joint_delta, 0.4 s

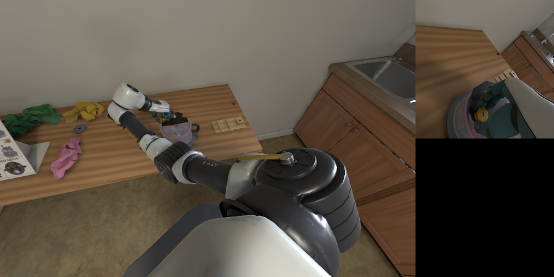R joints 47 -8 51 -42 -102 92, 584 -261 141, 0 1 -100, -6 -100 -1, 20, tips 15 28 125, 25 63 125, 6 63 125, -9 40 57, -22 41 52. Torso joints 456. Base. Head -43 53. Camera 47 -53 690, 44 -41 -80, -68 -73 0

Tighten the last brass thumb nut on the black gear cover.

R356527782626669001506t499498499i500505500m500503500r500500502l501500502 B500500500 E501500
